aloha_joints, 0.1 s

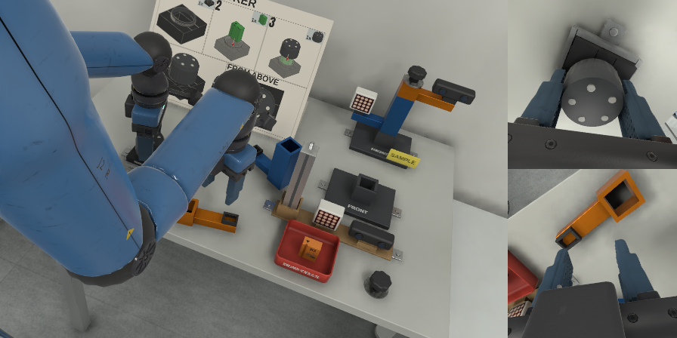R joints -3 10 84 0 -94 -165, 498 -196 891, 1 0 -100, 21 98 0, 50. L joints -25 30 46 0 -77 137, 548 -2 852, 0 0 -100, -93 -37 0, 58. Torso joints 815. Base. Camera -24 -408 1529, 67 20 -71, 44 -88 17
[-0.435, 0.532, 0.804, 0.000, -1.337, 2.388, 0.62, -0.045, 0.169, 1.475, 0.004, -1.638, -2.881, 0.53, 0.815, 0.000, 0.000, 0.000]

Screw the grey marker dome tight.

[-0.435, 0.533, 0.802, 0.000, -1.336, 1.917, 0.52, -0.045, 0.169, 1.474, 0.004, -1.638, -2.882, 0.53, 0.815, 0.000, 0.000, 0.000]
